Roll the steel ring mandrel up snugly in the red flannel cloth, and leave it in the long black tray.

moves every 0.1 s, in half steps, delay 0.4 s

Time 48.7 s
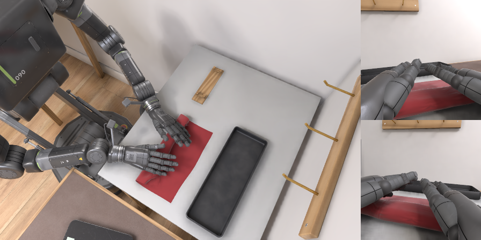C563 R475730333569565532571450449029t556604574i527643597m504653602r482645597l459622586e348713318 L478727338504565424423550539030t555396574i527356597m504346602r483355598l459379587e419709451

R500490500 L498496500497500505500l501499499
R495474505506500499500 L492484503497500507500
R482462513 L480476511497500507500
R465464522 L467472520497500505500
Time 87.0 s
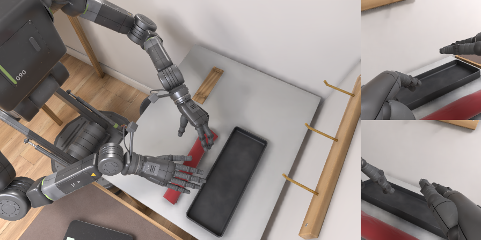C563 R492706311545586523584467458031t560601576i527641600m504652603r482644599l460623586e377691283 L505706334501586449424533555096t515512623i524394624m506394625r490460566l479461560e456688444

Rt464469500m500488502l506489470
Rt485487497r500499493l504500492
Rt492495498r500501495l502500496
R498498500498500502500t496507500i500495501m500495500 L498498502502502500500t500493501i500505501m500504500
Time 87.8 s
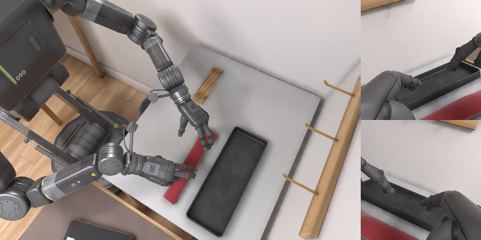C563 R492706311545586523584467458096t517489623i524606624m506606625r490540567l479539561e377691283 L505706334500586449424533555096t515512623i524394624m506394625r490460566l479461560e456688444

R492500487484496525500t500503500i500501500 L508498511528504497500t500499499i500504500m500504500
R494500489484496525500t500501500i500499500m500498500 L508498511528504497500t500504499i500501500m500501500
R494498489484496525500 L508498509528504497500t500498500i500506500m500507499r500500498l500500499
R492500491486498525500 L508500509530504497500t500499499i500501500m500501500r500500499
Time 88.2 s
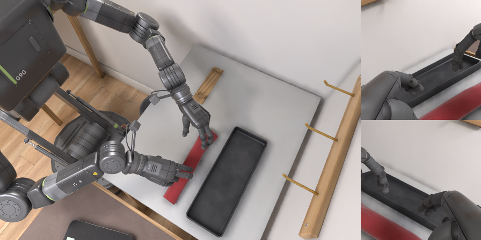C563 R491706309536592518588473461074t515503624i524591625m506592625r490540566l479539560e379688282 L506707336501592460425527560073t515496627i523409625m506408625r490460566l479461560e459685442

R492500489485498523500 L508500511530504497500t500500499i500499500
R492502489485496523500 L506500509528504497500t500500499r500500501l501500500
R494500491487496520500 L506500509522502498500
R495498495490498514500 L503498506516502499500
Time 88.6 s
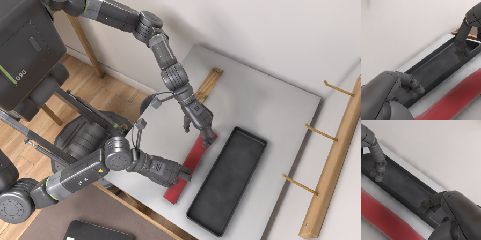C563 R490707307520598509593485466070t515504624i524590625m506590625r490540566l479539559e385682281 L508707338501598478427516566069t515496625i523413625m506413625r490460565l478461559e463680439

R498498498495500507500
R498498498
hold
hold
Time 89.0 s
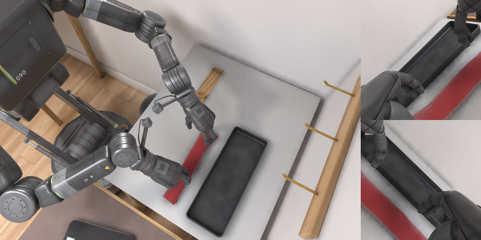C563 R488708304505600500595495469070t515504624i524590625m506589625r490540566l479539559e390678281 L510708341502600495429505570070t515495624i523411625m506411625r490460566l479461559e467676434

L498498500
hold
R500504500 L502504498502500500500
R507516495 L507516495
R515530492500500502500 L515530490
R516540489 L518542489
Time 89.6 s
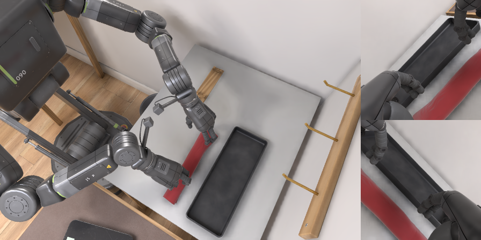C563 R488708304503600499595497469070t515504624i524590625m506589625r490540566l479539559e392677281 L510708341502600497429503570070t515495624i523411625m506411625r490460566l479461559e467675433

R515544492 L515544492502500500500
R507542495500500500500 L507542495e496506490
R502536498 L502534498500500500500
R498528500 L500528500
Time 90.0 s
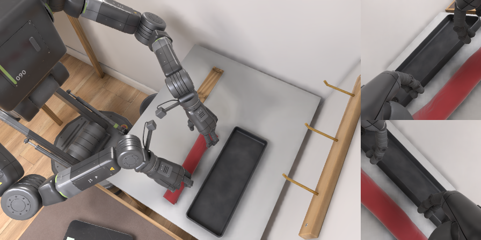C563 R490712303502600499595498469070t515504624i524590625m506589625r490540566l479539559e392677282 L512712340502600498429502570070t515495624i523411625m506411625r490460566l479461559e467675431

R496520501 L498520500
R498508500
R498502500
hold
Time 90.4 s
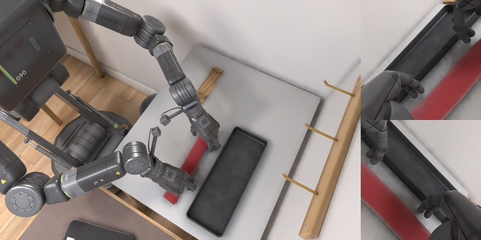C563 R492721302502600499595498469070t515504624i524590625m506589625r490540566l479539559e392680284 L514721339501600499429502570070t515495624i523411625m506411625r490460566l479461559e466677429

hold
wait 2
L498496500
hold
hold
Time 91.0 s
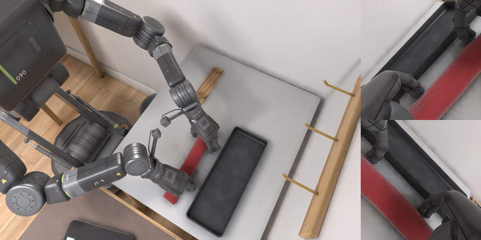C563 R491723302502600499595498469070t515504624i524590625m506589625r490540566l479539559e392681285 L514723339501600499429502570070t515495624i523411625m506411625r490460566l479461559e465678429

hold
Rt500505500i500496500m500495500 Lt500495500i500504500m500504500
Rt500510500i500490500m500490500 Lt500489500i500510500m500510500
Rt500504500i500499500m500499500 Lt500487500i500512500m500512500
Rt500513499i500494500m500495499r500500498l500500499 Lt500488500i500512500m500512500
Rt500502500m500496500r500500501l500501500 Lt500490500i500512500m500512500
Rt500503500m500495500r500500501l500500501 Lt500491500i500512500m500512500
Rt500504500i500498500r500500501l500500501 Lt500491500i500512500m500512500
Rt501516498i499493499m500494499r500500497l500500498 Lt500490500i500512500m500512500
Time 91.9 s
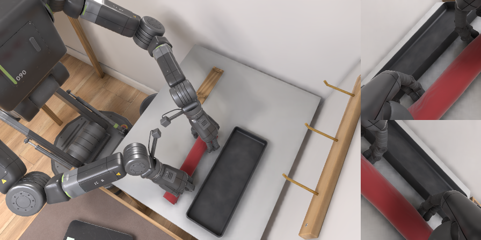C563 R491723302502600499595498469057t515511624i524583625m506583625r490540566l479539559e392681285 L514723339501600499429502570052t515486624i523419626m506419625r490460566l479461559e465678429

Rt499500500i500499500m500499500r500500499l501500500 Lt500489500i500506500m500506500
Rt500502500i500496500m500496500r500500499l501500499 Lt500496499i500506498m500502499
Rt499500500i500497500m500497500r500501498l500500498 L496498501t501482495i498513496m500509496r500499498l500500499
Rt500502500m500497500r500500497l500500497 Lt502470489i497519494m499515493r500500497l500500497
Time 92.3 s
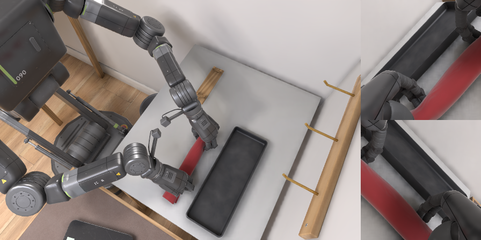C563 R491723302502600499595498469048t515516624i524580625m506579625r490540566l479539560e392681285 L514723339501600499429502570027t515476625i524434626m506434626r490460566l479461559e465678429

Rr500500497 Lt503464486i496522493m499517492
Rm500499500r500500499l500501499 Lr500500497l501500497
Rt500499500 Lt502473488r500500497
Rr500500501l500500501 Lt501475489m499511495r500500497l501499498
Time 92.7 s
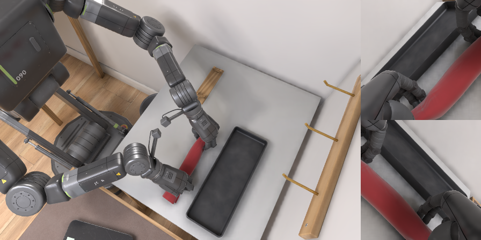C563 R491723302502600499595498469038t515522624i523575625m506575625r490540564l479539558e392681285 L514723339501600499429502570021t516474625i524436626m506440625r490460566l479461559e465678429

Lr500500497l500500498
Rr500500502 Lt501476490i499517494l500500498
Rl501500501 Lt501477491i499516494m501510495r500499497l500500498
Rt500499500 L498494500t501479492m501509495l500499498
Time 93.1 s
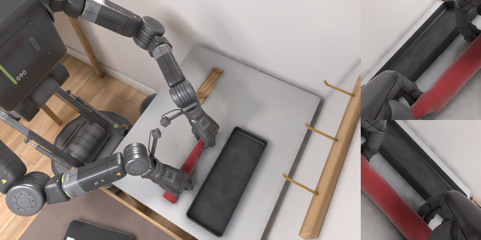C563 R491723302502600499595498469035t515523624i523573625m506573625r490541562l478540556e392681285 L514723339501600499429502570006t517464623i522441626m506446623r490460562l479461556e465678429

Rr500500501 L498492500t500481493i497515495m501508496
Rl500500501 Lt500483494i498513496m500507497r499499499l500499499
Lt499484495l500499499
Lt499485495i498512496m499506497r499499499
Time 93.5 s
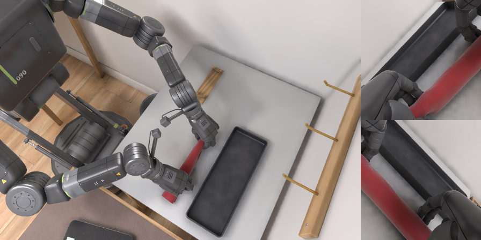C563 R491723302502600499595498469036t515522624i523573625m506573625r490540564l478539557e392681285 L514723339501600499429502570006t517464623i524441626m505447624r491460559l479461553e465678429

Lt499486496r500499499l500499499
Rt500502500 Lt499487496i498511497m499504498r500498499
Rt501510499i500495500m500496500 L498488500t499488496i498510497
R498496500502498500500t502521495i500490498m500491497r500500497l500500498 L498478500
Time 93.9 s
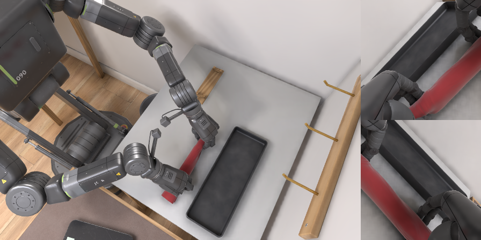C563 R491723302502600499595498469037t515521624i523573625m506573625r490540565l479539558e392681285 L514722339501600499429502570006t518465623i524441626m507447624r490459557l479459551e465678429

Rt503530490i499485496m500486495 L498470500t499488497
R500496498t502526491i499487497m500487496r500500497l501501497 L498468500
Ri499488497r500500497 L498472500
Rt501520493i499487497m500493499l501501498 L498476500498502500500t498487496
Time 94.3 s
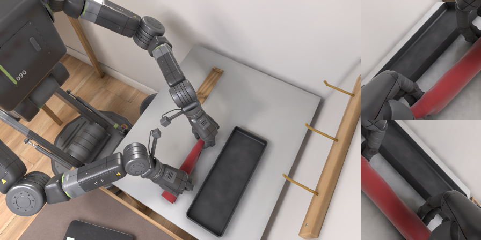C563 R491723302502600499595498469035t515522624i523572625m506572625r490540565l479539558e392681285 L514722339501600499429502570007t518466624i524441626m506447624r490457556l478458551e465678429

Rt501522491i498486496m499492497r500500497l500500498 L498484500t498488496m500502499
Rt501523491i498485496m499491497l500500498 L500488500t498489497i499510497
Ri498484496m499490497r500501497l500500498 L500490500
Rt501524490m500491497l500501498 Lm500501500
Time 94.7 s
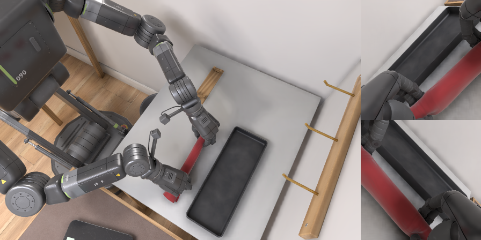C563 R492722302502600500595498469014t517535622i523566624m506561622r490540561l479540555e392680285 L514717339502600499429502570008t519467624i524441626m506448623r490457556l478458551e466676429

Rt501525490i499484495m500490497 L498492502t497490497i498510497
Ri499483495r499501499l500501499 L498492502i498509497
Rt501526489m500490496 Lt497491498
Rt501527489m500489496r499502499 L498492500t497492498m500501500
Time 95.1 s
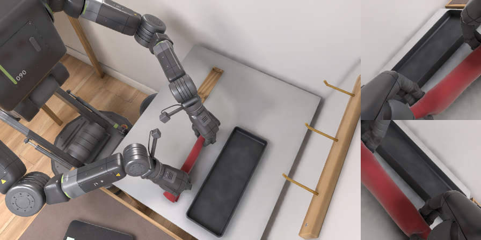C563 R492722302502600500595498469013t517534622i523566625m505560623r490541558l479540553e392680285 L514716339501600498429502570008t519467624i525441626m506448623r490457556l478458551e467676429

L498490500t497493498i499508498
Ri497483494 Lt497493498m500499500r500501501l500500501
R496494501t500528488i497482494m499489495 L498490500t497494498r500501502l501501502
R496484501e505488493 L498488500t497495499i499507498m500499500r500501502
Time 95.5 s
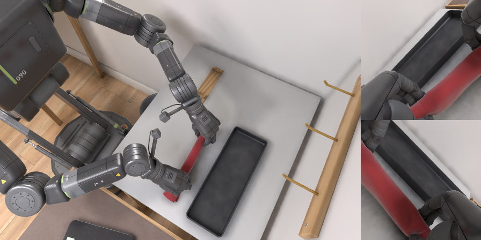C563 R492722302502600500595498469013t518534623i524565625m506560623r490542556l478542551e392680285 L514715339501600499429502570008t519467624i524440626m506448624r490457556l478458551e467676429

R496466501 L498484500t497494499i498508498r500501502l501501502
R498450498m500489495 L496480501t497492498i498509498m500502500
R496448501499500496500 L496480501497502496500
R496454501496500490500 L494482501493502493500t498492498i499508498m500501500
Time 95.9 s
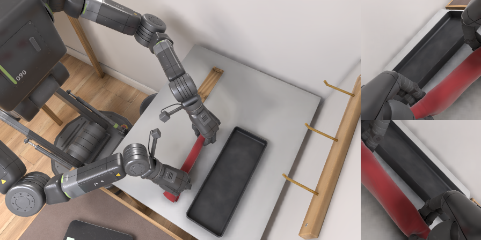C563 R492722302502600500595498469013t518534623i523565625m506559624r489543556l478542551e392680285 L514715339501600499429502570010t519468624i525440627m506447624r490458557l478459551e467676429

R496466503496500488500i498482494 L494486501492500491500t498496499i499506498m500499500r500500501l500500501
R496476501496500490500m499492497 L496484501493500493500r500501503l500501503
R498486500499500494500t501521490 L498488502495500495500r500501504l500501504
R498494500499500496500i499487495 Lr500501504
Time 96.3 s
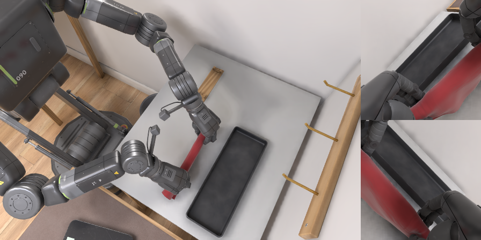C563 R491714301502600500595498469013t518534624i523564626m506558623r489543556l478542551e393677283 L514712339502600498429503570011t517470625i524441627m506448625r490459559l479460553e467675430

Rt501522490m500491496 Lt499493498i499506498
Rm500490495 Lm500501500r500499500
Lt499492498i499507498l501500499
Rt501523489i497486495m499489495 Lt499490498i499508498m500502499r500499498
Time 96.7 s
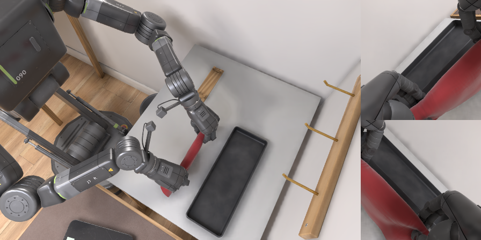C563 R491710302509600498595491469000t518541621i522558624m506555623r489543556l478542551e391677281 L514710339507600493429510570012t517470625i524441627m506447625r490459562l478461556e467676433

Lr500500497l501499498
L496496499l500500498
Lt499492498i498508498m500501500r500500497l500500498
Ri498486494 L496498501t499493498i498507498m499500500r500500499l500500499
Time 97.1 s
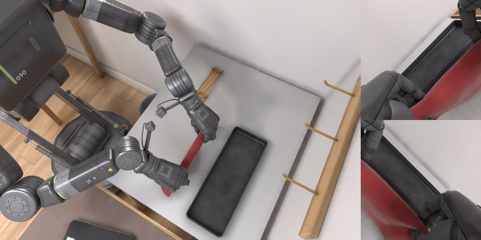C563 R491710302509600497595490469000t518542622i524558624m506556623r489543556l478542551e391678281 L514710339508599493429510570011t517470625i524441626m506447625r490459563l479461557e466676433

Lt499494499
Li499507498r500500502l500500501
Lt499495499m501499500l500500502
Li499506498r500500503l500500502
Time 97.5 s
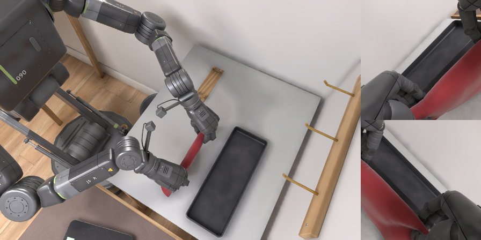C563 R491710302509600497595490469000t518541622i523558625m505555623r489543556l478542551e391678281 L514710339508599493429510570011t517470625i525441627m506447624r490459560l479460555e466676433

Li499506498l500500502
hold
Lr500500501
Ll501500501
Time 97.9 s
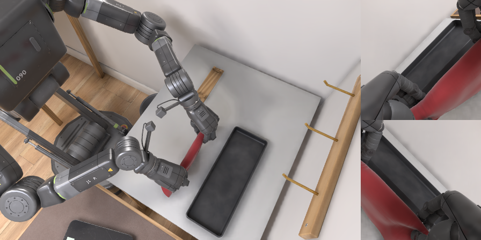C563 R491710302509600497595490469000t518541622i524558625m505555624r489543556l478542551e391678281 L514710339507599493429510570012t517471625i524441627m506447625r490459561l479460555e466676433

hold
hold
hold
hold
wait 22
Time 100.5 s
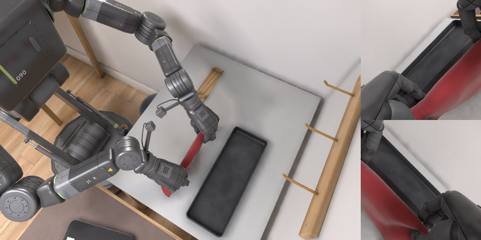C563 R491710302509600497595490469000t518541622i524558625m505555624r489543556l478542551e391678281 L514710339507599493429510570012t517471625i524441627m507446625r490459564l479460558e466676433

hold
hold
hold
hold
hold
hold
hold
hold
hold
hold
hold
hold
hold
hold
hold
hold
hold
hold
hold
Ll500500499
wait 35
R515486495497498494500 L514484498495500497500
R533474493496498488500 L532474495490498491500
R553464489495498481500 L549462492488498488500
R563464486494498477500 L557462489485498484500t499493498m500501500
R571472474492496473500 L566468479483498481500
R573482466491498471500 L570482470480498479500
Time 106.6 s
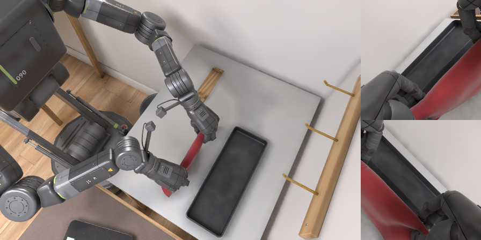C563 R492710301510599497595489469000t518541622i524558625m505555624r489543556l478542551e391678281 L515710339508599492429511570012t517471625i524441627m507446625r490459564l479460557e466676433

R572494460491500471500 L573494462478498477500t499492498i499507498r500500499
R572502458491500471500m500489494e529490526 L574502460478500477500t499491498m500501500r500500498l500500499
R567510461492500475500e531488527 L567510461483500481500l500500498
R559516464493500479500 L559516466485500484500r499500498
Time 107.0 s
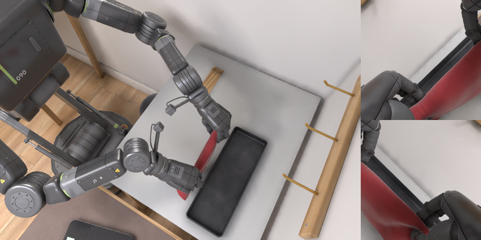C563 R505704298524597493593475472000t518541622i524558625m505555624r489543556l478542551e396675284 L527703336518597483430525567012t517471625i524441627m507447625r490459564l479460557e467675431

R550524470495500483500 L548524470490500487500t499493499
R539524475498500486500 L539524475490500489500i499506498m500499500
R520528487498500490500 L522528486t499494499r500500501l500500501
R506532497 L507530495497500496500r500500502
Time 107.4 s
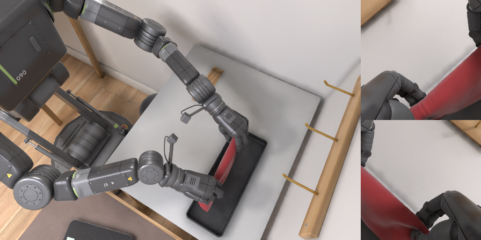C563 R521704290541590488587457474000t518542622i524558625m505555624r489543556l478542551e401673289 L542704328531590470434543562011t516470625i525441627m507448625r491459562l479460556e467675422

R492532503500500502500 L492530503502500502500l501500502
R485526508501500508500 L483528507507502505500t499494499r500500502
R479520509505502515500 L477522510512502512500i499505499
R477518510506502523500 L475518510517500517500t499494499l500500501
